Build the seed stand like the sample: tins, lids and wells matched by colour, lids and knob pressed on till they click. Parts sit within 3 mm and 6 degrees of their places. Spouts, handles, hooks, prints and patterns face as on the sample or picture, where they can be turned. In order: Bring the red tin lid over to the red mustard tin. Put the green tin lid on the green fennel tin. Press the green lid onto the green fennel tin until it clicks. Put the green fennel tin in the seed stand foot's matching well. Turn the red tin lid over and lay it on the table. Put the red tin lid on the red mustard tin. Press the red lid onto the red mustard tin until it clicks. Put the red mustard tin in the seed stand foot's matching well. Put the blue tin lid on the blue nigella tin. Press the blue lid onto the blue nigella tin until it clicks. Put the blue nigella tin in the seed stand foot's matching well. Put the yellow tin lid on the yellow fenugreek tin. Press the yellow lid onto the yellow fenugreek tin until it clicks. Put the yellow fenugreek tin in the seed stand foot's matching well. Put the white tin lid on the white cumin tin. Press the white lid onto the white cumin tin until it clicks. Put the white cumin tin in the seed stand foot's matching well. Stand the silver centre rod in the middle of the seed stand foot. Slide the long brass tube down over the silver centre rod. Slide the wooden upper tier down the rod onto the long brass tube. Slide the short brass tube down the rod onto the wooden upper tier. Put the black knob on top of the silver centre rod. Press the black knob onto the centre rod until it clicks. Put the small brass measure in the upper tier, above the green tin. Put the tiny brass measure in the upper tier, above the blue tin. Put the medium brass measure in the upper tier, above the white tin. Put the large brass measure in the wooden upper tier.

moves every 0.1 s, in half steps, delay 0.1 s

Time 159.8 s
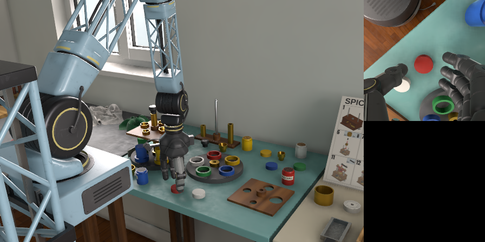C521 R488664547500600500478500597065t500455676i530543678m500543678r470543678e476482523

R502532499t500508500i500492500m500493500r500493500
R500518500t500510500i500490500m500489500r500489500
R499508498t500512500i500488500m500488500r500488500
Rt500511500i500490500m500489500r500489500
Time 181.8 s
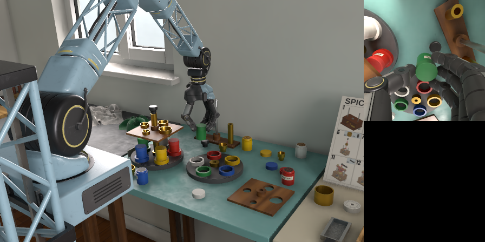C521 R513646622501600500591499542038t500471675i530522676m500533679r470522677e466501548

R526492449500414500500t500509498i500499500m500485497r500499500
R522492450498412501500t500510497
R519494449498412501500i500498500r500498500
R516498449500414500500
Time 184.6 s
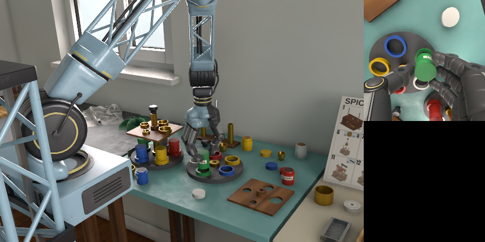C521 R512649567498600499405498469038t500470676i530522677m500532679r470522677e505488498

R501512502t500507498
R500516500t500508498i500499500m500487496r500499500
R500520500t500509498m500486496r500498500
R500522500
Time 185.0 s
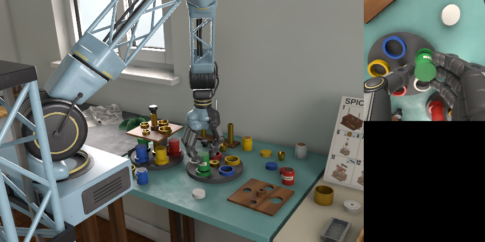C521 R512652567498600499404498472038t500470676i530522677m500532679r470522677e506489500

R500518500
R500510500m500488497
Rt500508498m500489497r500501500
Rt500507498i500501500
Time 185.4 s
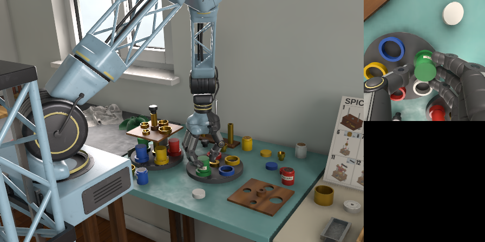C521 R512655568498600499404498472038t500470676i530521677m500531679r470521677e507491502

Rt500506498
Rt500504499m500492498
R499500498t500502500m500497500
R500502500t500500501m500501500
Rt500499500
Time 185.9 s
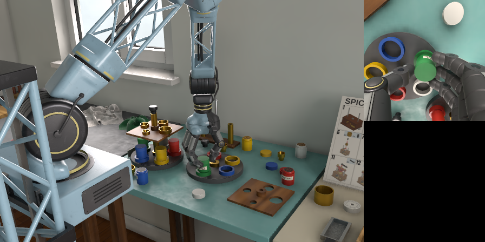C521 R512655567498600499404498472039t500470676i530522677m500532679r470522677e507491502

Ri500501500m500501500r500501500
Rt500499499i500502500r500502500
Rt500497500i500504500m500503500r500504500
Rt500493499i500510500m500506499r500510500
Rt500491500i500513501m500509499r500514501
Rt500489500i500515501m500510499r500516501
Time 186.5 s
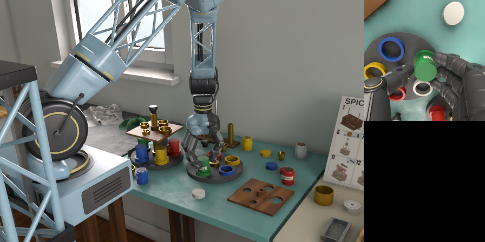C521 R512656568498600499404498472046t500466676i530526677m500536679r470525677e507492503

Rt500491500i500512501r500513501
Ri500508501m500504500
Rm500500499
Ri500502500m500498500
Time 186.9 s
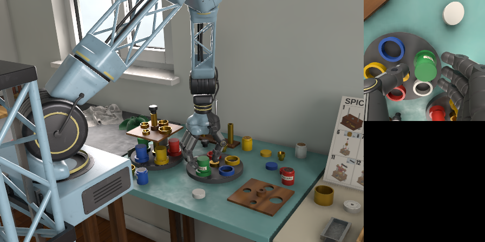C521 R512656568498600499404498472065t500456676i530541678m500545678r470541678e507492503

hold
R499498498
R500496500
R500484500500502500500
R503472500500504500500
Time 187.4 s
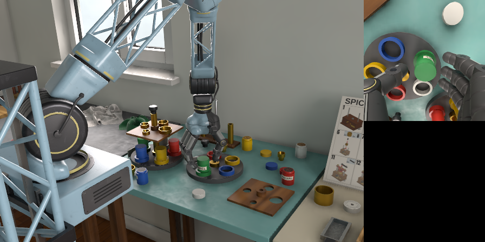C521 R512655567498600499404498472065t500455676i530543678m500543678r470543678e507491502

R510454500500512500500
R520442499500522500500
R537440499500538500500
R550448499500554500500
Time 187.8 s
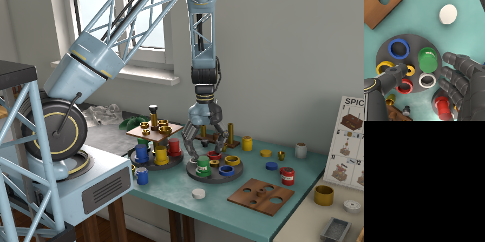C521 R515645567498600499401498483065t500455676i530543678m500543678r470543678e504486498

R561462500500570500500
R570474501500578500500
R574486500500580500500
R576496499499580498500
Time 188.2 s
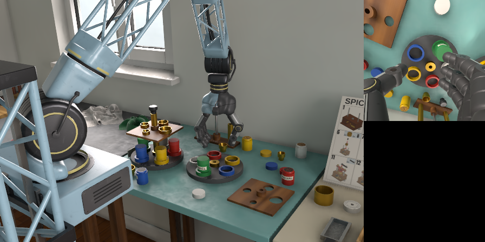C521 R528638567498600501406498533065t500455676i530543678m500543678r470543678e501483495

R573504498499582498500
R572508501500582497500
R574512500500582497500
R574518500499580498500
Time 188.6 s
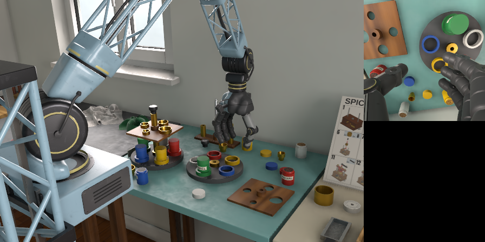C521 R543639567499600501440498580065t500455676i530543678m500543678r470543678e502485499

R573522498499580498500
R573524498499582498500
R571526500500582497500
R572530501500580497500
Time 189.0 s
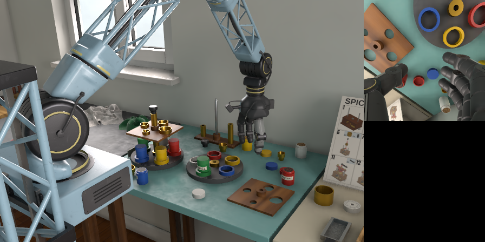C521 R558643567500600501495499600065t500455676i530543678m500543678r470543678e504491506

R572534501500580500500
R573538498500582500500
R573544498499580498500
R568548499499576498500
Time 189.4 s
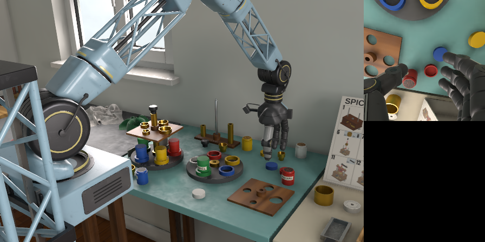C521 R573650567500600500551500586065t500455676i530543678m500543678r470543678e508500513

R560552501500564497500
R546550500502550499500
R526542500502530499500
R513530500502514499500
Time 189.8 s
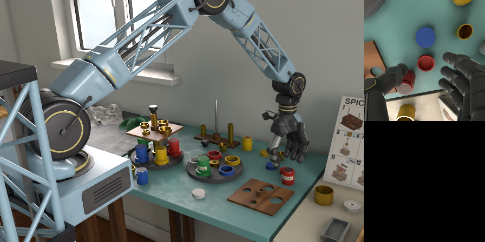C521 R585660567500600500582500557065t500455676i530543678m500543678r470543678e512513520

R503518500500504497500
hold
R499500498500500500500
hold
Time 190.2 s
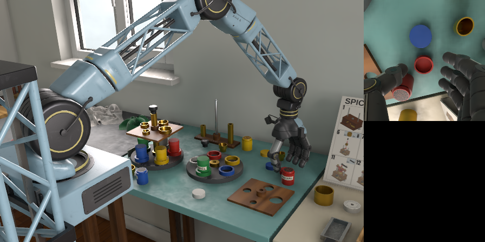C521 R586664567501600500584499554065t500455676i530543678m500543678r470543678e514516521

hold
R500516500t500502500i500498500m500498500r500498500
R499530498t500505500i500495500m500495500r500495500
R499530498t500509500i500491500m500491500r500491500
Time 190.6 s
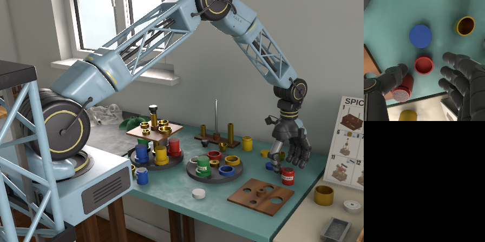C521 R586666567500600500584500554064t500455676i530542678m500543678r470542678e514517521

R500516500t500511500i500489500m500489500r500489500
R498504501t500512500i500488500m500488500r500488500
Rt500502500i500499500m500499500r500499500
Rt500505499i500498500m500498500r500498500
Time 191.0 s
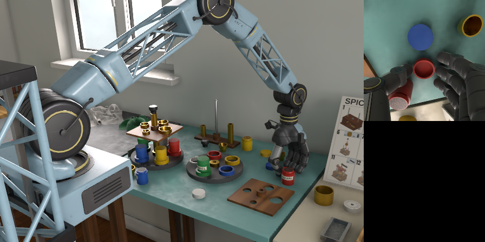C521 R585669567500600500584500554042t500466676i530531678m500531678r470530678e515519522

Rt500506498i500498499m500497499r500498499
Ri500496499r500496499
hold
R497488500m500495499
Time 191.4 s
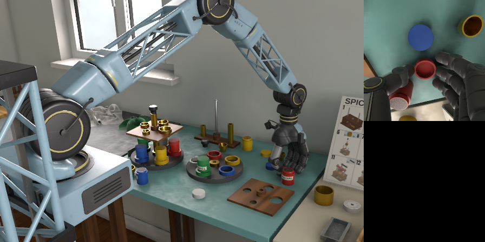C521 R585669567500600500584500554040t500469675i530529677m500532678r470529677e515519522

R492472499
R469450499500496500500i500499500
R442438500500492500500
R410438500500488500500
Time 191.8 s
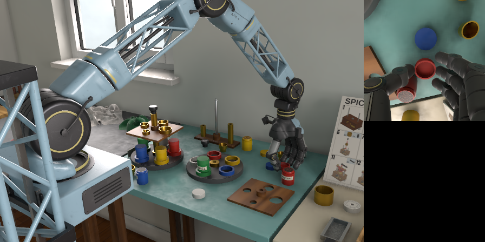C521 R581662567500600501583499556039t500469675i530528677m500532678r470528677e513514521

R390444500500484500500r500499500
R376456498498482501500
R370462501498482501500
R370470501498484501500t500504500
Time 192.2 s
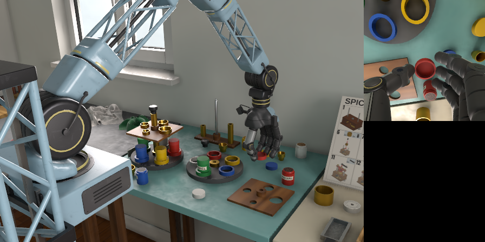C521 R559651567501600501576499565039t500469675i530528677m500532678r470527677e500497519

R370476501498482501500
R369482499498482501500m500494499
R369486499498482501500i500499500
R380490500498484501500t500504499r500499500
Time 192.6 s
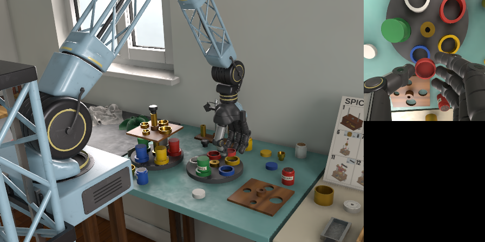C521 R532647567501600501568499573039t500469676i530527677m500532678r470527677e486485519

R398496499498486501500m500493499
R429502500500490503500
R458508498
R483506498498498501500
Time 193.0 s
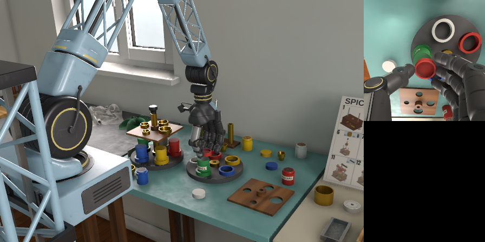C521 R513646567501600501561499579039t500469676i530527677m500532678r470526677e475479519

hold
hold
R503500500
hold
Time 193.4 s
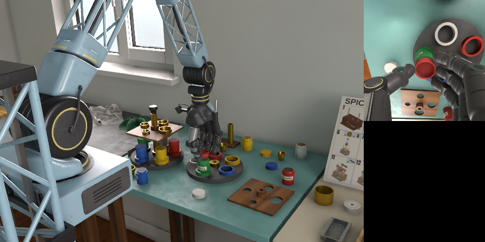C521 R511647567501600500560500580039t500469676i530527677m500532678r470526677e474479520

hold
R498502501
R500504500
R500506500
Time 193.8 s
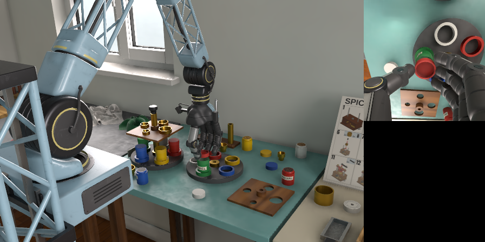C521 R511647567501600500560500580039t500469676i530527677m500532678r470526677e475479520

R499508498
R499510498
R500510500
R500506500
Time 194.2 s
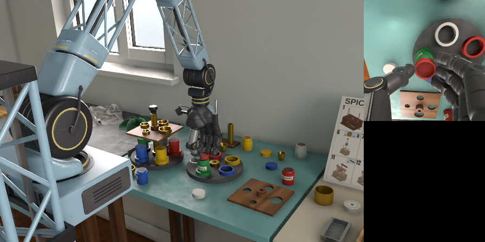C521 R511649567501600500560500580039t500469676i530527677m500532678r470526677e475480521

R500502500
hold
hold
Rt500502499m500496499
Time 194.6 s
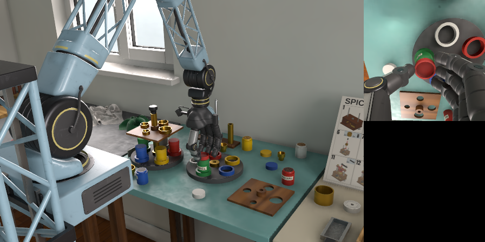C521 R511650567501600500560500580039t500469676i530527677m500532678r470526677e475480521

R500498500t500501500m500499500
Rt500499500i500501500m500501500r500501500
Rt500499500m500501500
R500498500t500499500i500502500m500501500r500502500
R500494500t500498500i500502500m500501500r500502500
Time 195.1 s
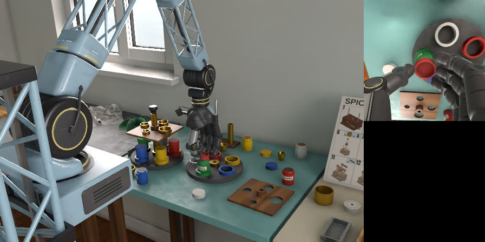C521 R511649567501600500560500580042t500468676i530527677m500533679r470527677e475480521

R502488499501500502500t500495500i500506500m500505500r500506500
R500482497504500505500t500491500i500510500m500507499r500510500
R503480495510500513500t500490500i500512501m500509500r500512501
R506480495516500520500t500492500m500505500e552494443
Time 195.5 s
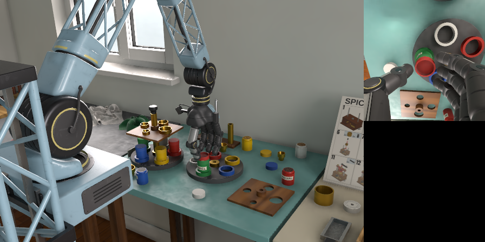C521 R511647567499600501560500580049t500464676i530532677m500537679r470532677e476479519

R511486494518500526500m500502500r500506501e562502440
R509492495520500528500e571510441
R509498495521500529500e578518441
R508498494524500530500e577522442
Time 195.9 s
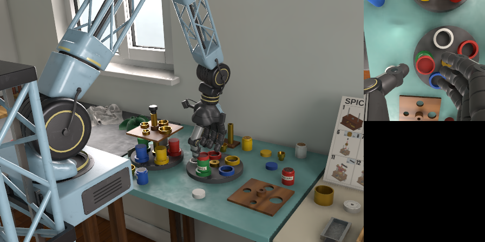C521 R513644566482597514560500580061t500457676i530541678m500541678r470541678e491480505

R508502494525500531500e578532444
R509502493531500539500e586546445
R514504489536500548500e595564453
R517504489541502555500e598580466
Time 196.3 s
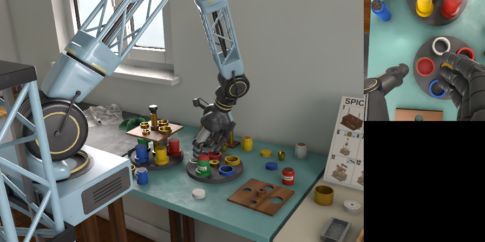C521 R513644565463589528560500580061t500457676i530541678m500541678r470541678e502485497

R518506491543502558500e594596484
R515508490545502556500e587608503
R515508490542500553500e579614506
R512508493538500551500e581622489
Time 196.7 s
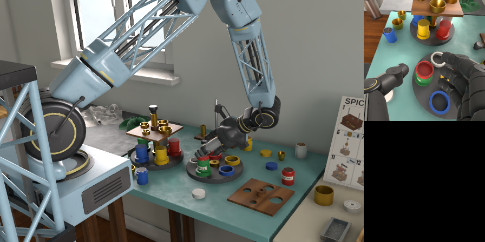C521 R516644563435558549560500580061t500457676i530541678m500541678r470541678e520502494

R509510493537500550500e582628468
R509512493536502548500
R507518492528502539500
R503526498521500527500
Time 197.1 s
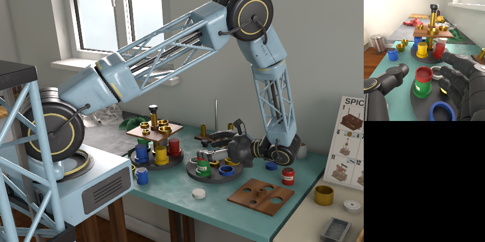C521 R518645562421515560561500580061t500457676i530541678m500541678r470541678e538532488

R500528500512500516500
R500526500
R499518498
hold
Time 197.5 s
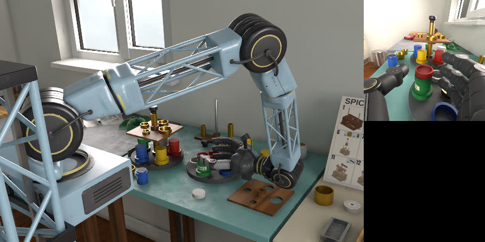C521 R519650562420503560560500580061t500457676i530541678m500541678r470541678e542542487

hold
R500500500
hold
R497504502
R491508507
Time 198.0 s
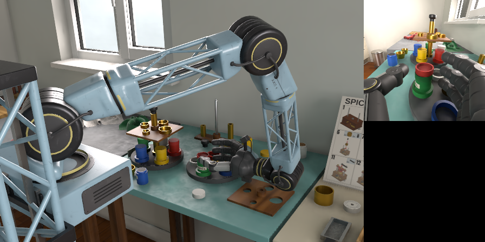C521 R519651562420503561561500580061t500457676i530541678m500541678r470541678e542542487

R486512514
R482514516
R482512516
R484508512
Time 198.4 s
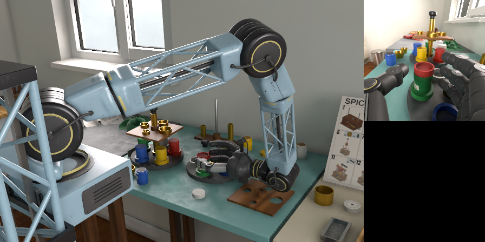C521 R515654565420503560560500580061t500457676i530541678m500541678r470541678e542544488

R489502509
hold
hold
Rt500502500m500499500
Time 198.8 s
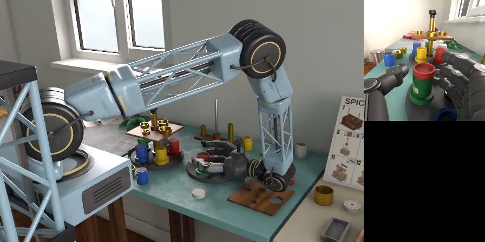C521 R514654566420503560561500580061t500457676i530541678m500541678r470541678e542545489

Rt500507500m500496500
hold
Rt500507500m500496500
Rt500507500m500496500
Rt500507500m500496500
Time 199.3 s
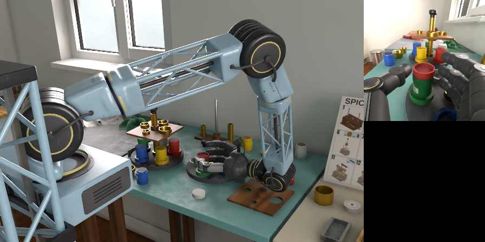C521 R514654566420503560561500580051t500463676i530541678m500538678r470541678e542545489

Rm500496500
Rm500496500
Rt500502500m500496500
Rt500503500m500496500
Rt500504500m500495500
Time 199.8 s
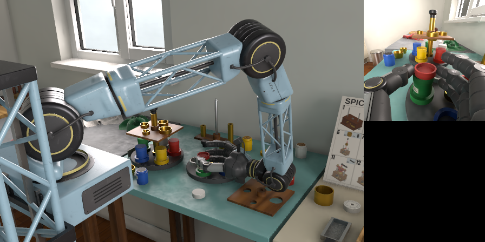C521 R514654566420503560561500580041t500468676i530541678m500533679r470541678e542545489

hold
Rt500505499m500494499
Rm500493499
Rt500505498
R500496500
R500492500
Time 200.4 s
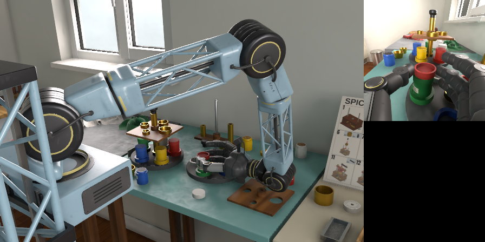C521 R514654566420503560561500580039t500469676i530541678m500532679r470541678e542545489

R500486500t500504498
R500480500t500503498
R500472500
R499458498e488460502
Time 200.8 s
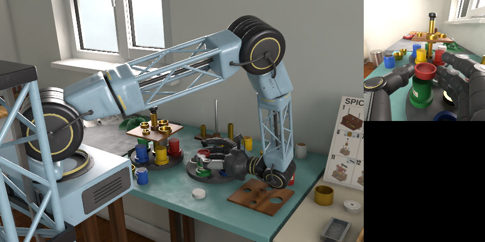C521 R514651566421504561561500580039t500470675i530541678m500532679r470541678e541542489

R497444500498500497500e483442495
R493440498490500487500e473412485
R485446494483500475500e459388489
R480462491478500466500e441374506
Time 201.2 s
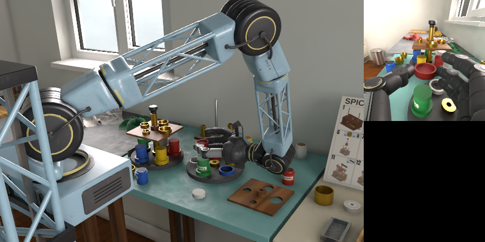C521 R513640566421511561561500579039t500469675i530541678m500532679r470541678e538531487

R475478491475498461500
R474486493472498458500
R473488491470500455500
R470490491468500454500
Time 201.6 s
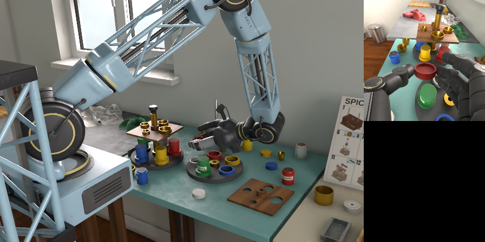C521 R508636564428542556560498580039t500469675i530541678m500532679r470541678e524506490

R468494492468500454500
R469494494468500454500
R471494492471500454500
R472494494472500456500
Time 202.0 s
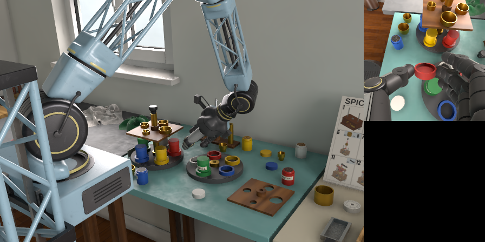C521 R502636562448573543560496580039t500469675i530541678m500532679r470541678e503484495

R474498493474500457500
R475498494476500463500
R478498495481500469500
R482498496483500472500e434472517
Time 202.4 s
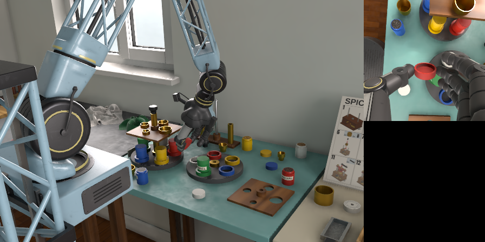C521 R497636560473592529559492580039t500469675i530541678m500532679r470541678e478470501

R482498496483500472500e437478514
R479498496483500472500e432480521
R483500498485500474500e431486526
R486500498487500480500e440490527
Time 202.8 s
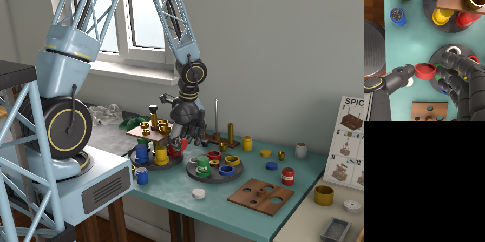C521 R494635559489597520558490581039t500469675i530541678m500532679r470541678e469466503

R490502497489500483500e446494528
R489500496489500483500e446496528
R488500497489500483500e443498528
R488500497489500483500e440500530
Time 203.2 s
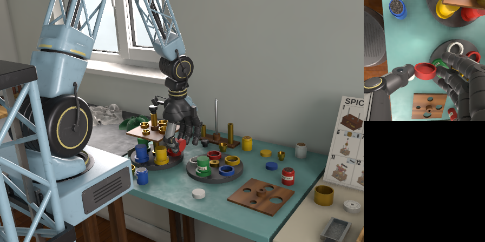C521 R492635558501599512557489582039t500469675i530541678m500532679r470541678e458465508

R490502497490500485500
R490500497492500483500
R490500497492500483500
R488500497489500483500e429508533
